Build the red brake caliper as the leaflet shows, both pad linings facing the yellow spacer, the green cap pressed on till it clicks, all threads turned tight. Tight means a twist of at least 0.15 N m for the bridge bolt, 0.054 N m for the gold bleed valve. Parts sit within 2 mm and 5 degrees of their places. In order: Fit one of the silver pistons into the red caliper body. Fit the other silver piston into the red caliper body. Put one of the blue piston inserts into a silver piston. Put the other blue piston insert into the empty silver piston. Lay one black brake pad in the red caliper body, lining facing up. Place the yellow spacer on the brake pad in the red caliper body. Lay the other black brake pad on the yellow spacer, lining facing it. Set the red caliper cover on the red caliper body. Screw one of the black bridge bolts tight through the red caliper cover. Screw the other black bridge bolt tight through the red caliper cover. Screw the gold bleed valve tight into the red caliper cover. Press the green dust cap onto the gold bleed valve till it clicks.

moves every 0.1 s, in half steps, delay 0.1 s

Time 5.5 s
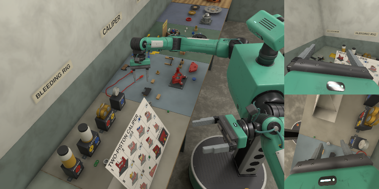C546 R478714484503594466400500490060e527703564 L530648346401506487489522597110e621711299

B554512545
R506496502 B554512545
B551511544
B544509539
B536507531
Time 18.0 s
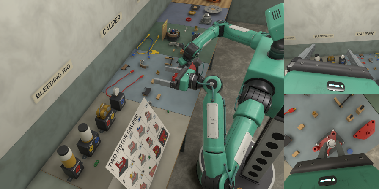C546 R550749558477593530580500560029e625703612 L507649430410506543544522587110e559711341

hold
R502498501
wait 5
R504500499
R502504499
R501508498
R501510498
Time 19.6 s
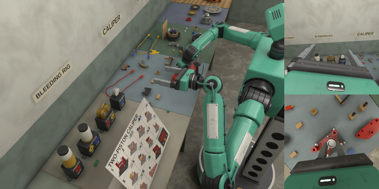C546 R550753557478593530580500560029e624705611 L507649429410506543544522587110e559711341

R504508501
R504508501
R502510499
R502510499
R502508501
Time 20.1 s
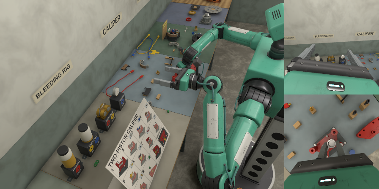C546 R550756557478593530580500560029e624707611 L507649429410506543544522587110e559711341

R502508501
R502510501
R504512499
R504512499
R504512501500500500500
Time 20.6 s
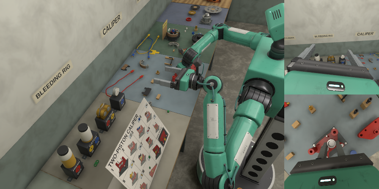C546 R550758557478593530580500560029e624708610 L507649429410506543544522587110e559711341

hold
hold
hold
R502498501500500500500
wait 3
R502498501500500500510
R502498501500500500507
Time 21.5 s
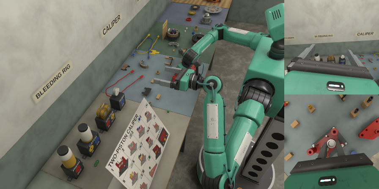C546 R550759557477593530580500560029e625708610 L507649429410506543544522587110e559711341

hold
hold
R502496499
R502490501
R502484501
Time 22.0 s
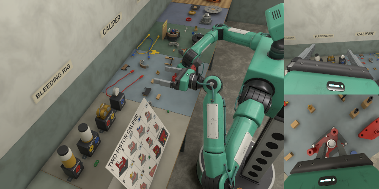C546 R550759557478593530580500560036e625708610 L507649429410506543544522587110e559711341

R501482502
R499484504
R498490507
R496496509
hold
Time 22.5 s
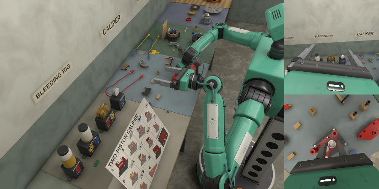C546 R549755558478593530580500560036e624706611 L507649429410506543544522587110e559711341

hold
R502498499500500500479
hold
hold
hold
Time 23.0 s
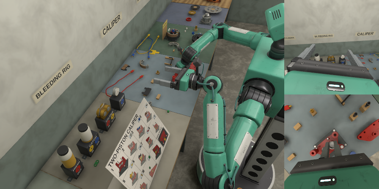C546 R548755559478593530580500560015e624706611 L507649429410506543544522587110e559711341

R504500501
R504504501
R502508501
R502510501
R502512501
R504514499
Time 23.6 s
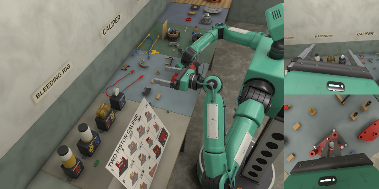C546 R548757559478593530580500560015e625707611 L507649429410506543544522587110e559711341

R502516501
R502516501
R502516501
R504512499
hold
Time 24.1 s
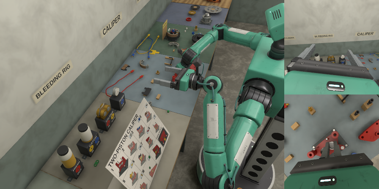C546 R548759559477592530580500560014e625709610 L507648429410506543544522587110e559711341

hold
R504496499
R504478499
R502458501
R502446501
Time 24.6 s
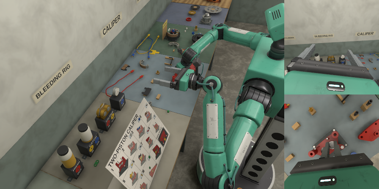C546 R548755559478593530580500560015e624707611 L507649429410506543544522587110e559711341

R501444496
R493448490500498500510
R473466471500484500500
R453484447500466500518
R436494425500450500500
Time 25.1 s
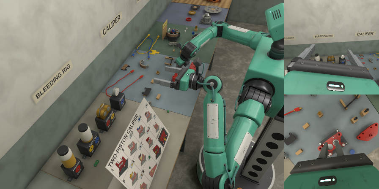C546 R543745553474593527572500569039e618702607 L507649429410506543544522587110e559711341

R425498414500442500507e443490454
R419500409501440502500e441490448
R419500407499440502500
R420502407499440502500
R419504407499440502500
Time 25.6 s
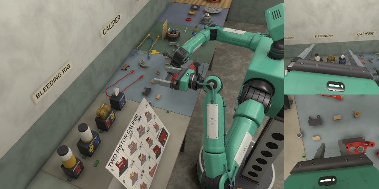C546 R521745529464593510526500596046e603700593 L507649429410506543544522587110e559711341

R421508409499442502500
R421510409499440502500
R427514415499438502500
R433522422499440502500
R448536438499458502500
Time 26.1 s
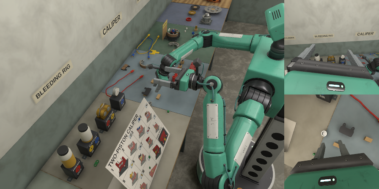C546 R501749505464593489472500596046e590702574 L507649429410506543544522587110e559711341

R463548459499480502500
R482552480501494502500
R496546493501498502500
R502532501
R502520501
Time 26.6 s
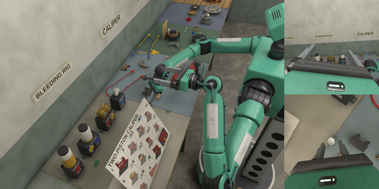C546 R496761499464592486463500593046e588708566 L507649429410506543544522587110e559711341

R502510501
hold
R504500501
hold
hold
hold
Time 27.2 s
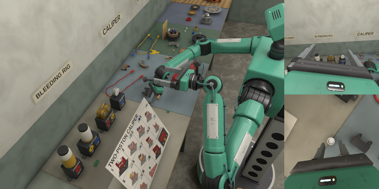C546 R496763499464592486463500593046e588709566 L507649429410506543544522587110e559711341

hold
R497508497
R494518493498500501500
R496524493
R499522496
R502516499
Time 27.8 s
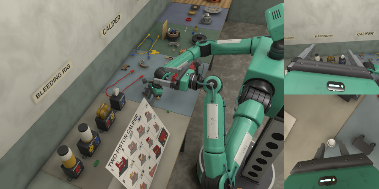C546 R494767498464592485463501593046e588711564 L507649429410506543544522587110e559711341

R502510501
R502504501
R502502501
R504500501501500502460
R504498501500500500460
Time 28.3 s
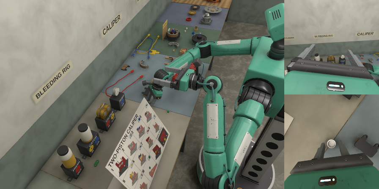C546 R494770498464592485463500593044e588712564 L507649429410506543544522587110e559711341

R502498501500500500467
hold
hold
hold
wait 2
R502480501
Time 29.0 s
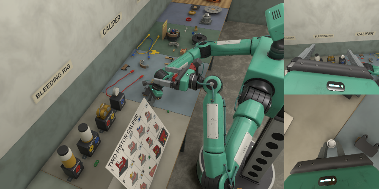C546 R494770498464592485463500593029e588712564 L507649429410506543544522587110e559711341

R504460501
R507436504
R514422511
R534418532
R558424554500498500500
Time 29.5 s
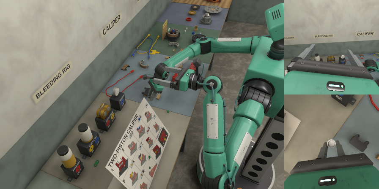C546 R497754501464592486463500593029e589704570 L507649429410506543544522587110e559711341

R573438572500496500500
R582454580
R584466582500498500500
R586470581500496500500
R589478582
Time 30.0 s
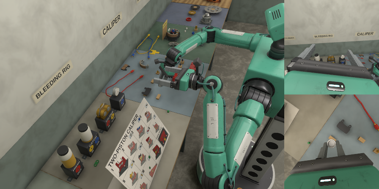C546 R518742521463592485461500592029e605700595 L507649429410506543544522587110e559711341

R589484584499498498500
R589492584499498498500
R587498585499496498500
R581508578
R570516567
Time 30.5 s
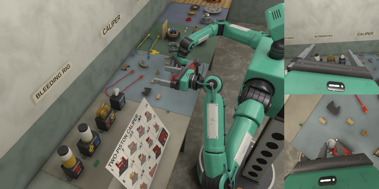C546 R540741543464592484459500591029e629700614 L507649430410506543544522587110e559711341

R548528542
R525536522500498500500
R509530508
R505520503
R502510501
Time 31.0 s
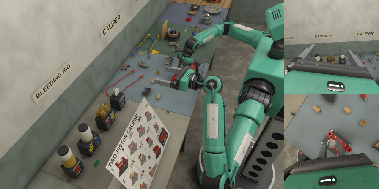C546 R546748549465592483458500591029e637704618 L507649429410506543544522587110e559711341

hold
R502500499
hold
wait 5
R504500501
R505504503e500496500
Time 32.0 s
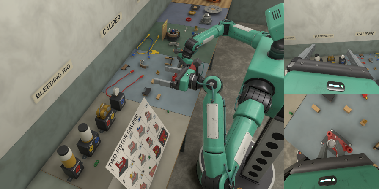C546 R546749549465592483458500591029e637705618 L507649429410506543544522587110e559711341

R505508503
R503508503
R502508501499500498500
R504508501
R504510501
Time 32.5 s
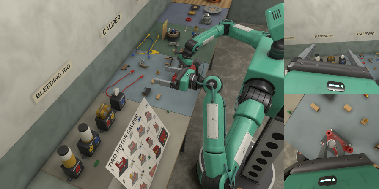C546 R546752549465592483458501591029e637705618 L507649429410506543544522587110e559711341

R504510501
R502508501
R502508501
R502508501
R502508499
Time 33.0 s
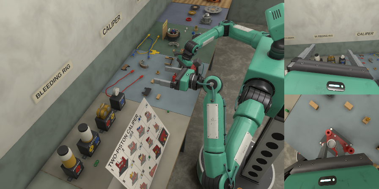C546 R546755550466592483458501591029e638707618 L507649429410506543544522587110e559711341

R502508499
R502508501
R502508501
R502508501
R504510501
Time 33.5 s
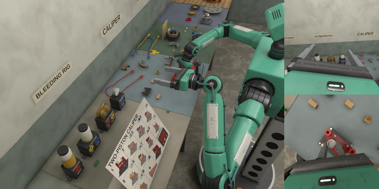C546 R546757549465592483458501591029e638708618 L507649429410506543544522587110e559711341

R504512501
hold
R502504501
hold
hold
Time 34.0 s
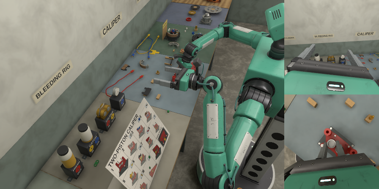C546 R546759549465592483458501591029e638709618 L507649429410506543544522587110e559711341

hold
R504500501500500500510
R504500501500500500507
hold
hold
R500492500
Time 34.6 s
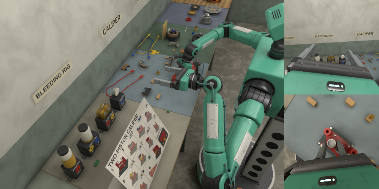C546 R547760549465592483458501591036e638709618 L507649429410506543544522587110e559711341

R500486500502500501500
R500480500
R502480499
R499486498
R494494495
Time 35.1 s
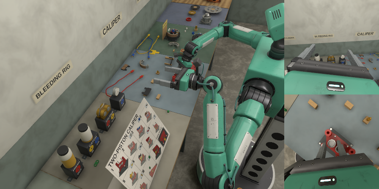C546 R546756549465592484458500591036e637707618 L507649429410506543544522587110e559711341

R493498496
hold
hold
R502498499500500500479
hold
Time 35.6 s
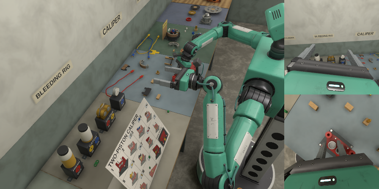C546 R545756549465592484458500591036e636707617 L507649429410506543544522587110e559711341

hold
hold
hold
R504504501
R504508501
R502512501
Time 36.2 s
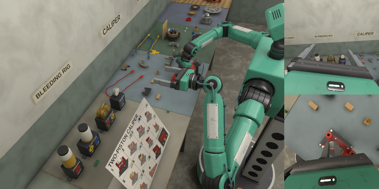C546 R545757548465592484458500591015e636708617 L507649429410506543544522587110e559711341

R502512501
R502514499
R502514499
R502514501
R504512501
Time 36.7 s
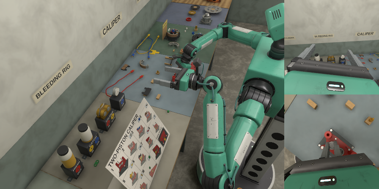C546 R544759548465592484458500591014e636709617 L507649429410506543544522587110e559711341

R504514501
hold
hold
R504496501
R504478501
R502456501
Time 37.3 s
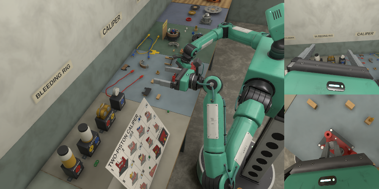C546 R545758549465592484458500591015e636709617 L507649430410506543544522587110e559711341

R504442499e493464504
R504438499e495464506
R504436507500502500504
R516442535500506500500
R532454568500512500506
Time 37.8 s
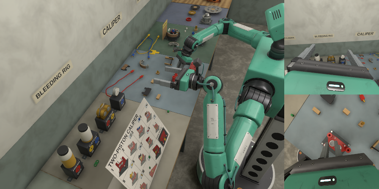C546 R546743551465592485459500591019e637700619 L507649429410506543544522587110e559711341

R545472597500518500500
R552486612500522500506
R555498615499524498500
R555500617501524498506e599490523
R553500616502522499500e592486517
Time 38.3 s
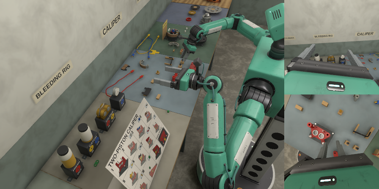C546 R558739580463593492478500598036e661697627 L507648430410506543544522587110e559711341

R553498616502522499505
R553498616499522498500
R553498616499522498500
R553500618500522500500
R555498615502522499500
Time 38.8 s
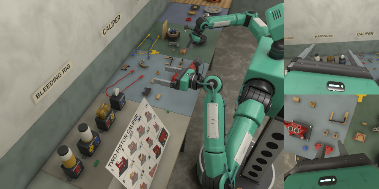C546 R572739611463593499498500600041e684695628 L507648430410506543544522587110e559711341

R555498615502524499500
R552500614501524498503e553488495
R553498616499522498500e542488494
R553496616500522500500e536494494
R553498616500524500500e530492495
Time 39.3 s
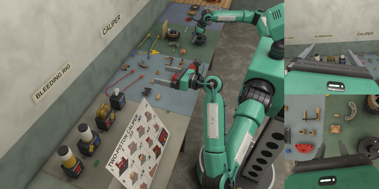C546 R586739642465593507519500598044e698693626 L507648430410506543544522587110e559711341

R553500616502524499500
R553496616502522499500
R555498615499522498500
R552498614499522498500
R550498614502522499500
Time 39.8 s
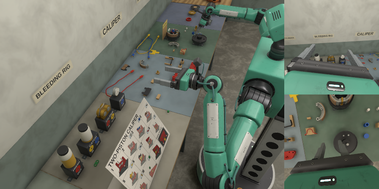C546 R600739673468594513539500592044e702692626 L507648430410506543544522587110e559711341

R552498614502524499500
R552500612501524498500
R552506614499524498500
R549514609500524500500
R540536588502518499500
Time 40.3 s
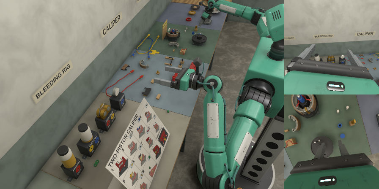C546 R613741704472594519558501582044e695694627 L507648430410506543544522587110e559711341

R529556562502512499500
R516574535
R508582514502502499500e481522499
R501574502e487516498
R501560498e487520500
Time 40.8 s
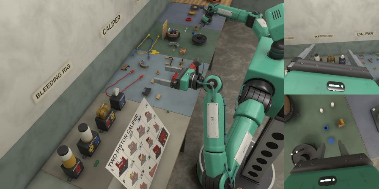C546 R617759713473594521562500578044e688698627 L507648430410506543544522587110e559711341

R501540496e490516501
R501522498e492510500
R499510498
hold
R499500498
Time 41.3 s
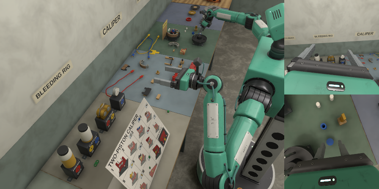C546 R617766713473594521562500578044e687701627 L507648430410506543544522587110e559711341

hold
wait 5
R501496496
R498496494
hold
hold
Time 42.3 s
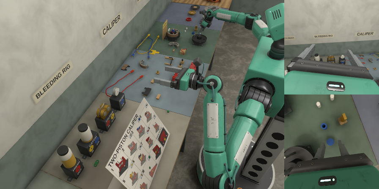C546 R617766713473594521562500578044e688701627 L507648430410506543544522587110e559711341

hold
R495508497
R490520495
R492522494
R499516496
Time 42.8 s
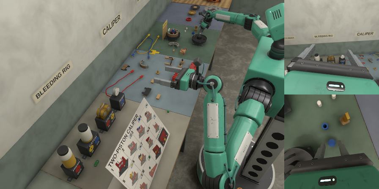C546 R615770712473594521562500578044e686703627 L507648430410506543544522587110e559711341

R501510498
R501504498
hold
R501498498500500500460
R501498498500500500460
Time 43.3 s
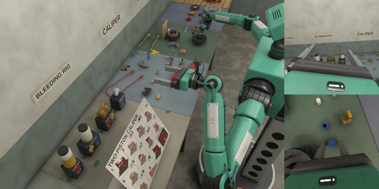C546 R615772712473594521562500578038e686703627 L507648430410506543544522587110e559711341

R502498499500500500461
hold
hold
hold
R501480498
R501458498
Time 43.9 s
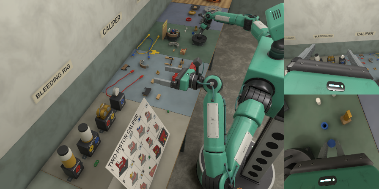C546 R615771712473594521562500578027e686703627 L507648430410506543544522587110e559711341

R501430498
R499410496
R499392490
R491386478
R481398449500504500500
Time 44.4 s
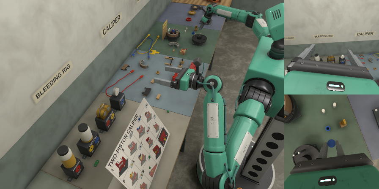C546 R615750711473594521562500578027e690695628 L507648430410506543544522587110e559711341

R468424420500510500500
R460456399500512500500
R455482388500512500500
R451498383498512501500
R451502383498514499500
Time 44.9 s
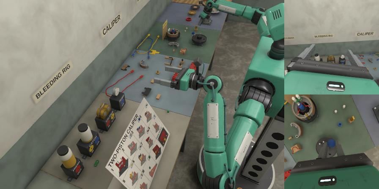C546 R605736688475594525569499572027e699692626 L507648430410506543544522587110e559711341

R451502383498514499500e492494502
R451500381498512501500
R453498382498512501500
R453500382500512500500
R454500384500512500500
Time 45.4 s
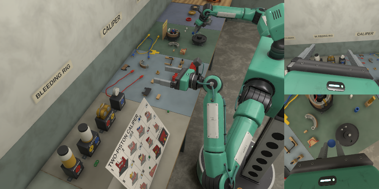C546 R592736657479594527577500563027e695692627 L507648430410506543544522587110e559711341

R452500385498512501500
R452498385498514501500
R454498384500514500500e426498505
R454498384500512500500
R454498384500512500500
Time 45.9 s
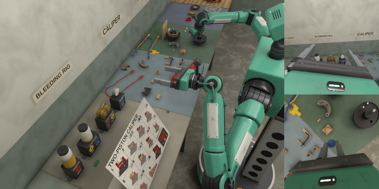C546 R579736627482594529584499553027e679693628 L507649430410506543544522587110e559711341

R454500384499514498500
R454500384499514498500
R452498387498512501500
R454498384498512501500
R454498384500512500500e389500468
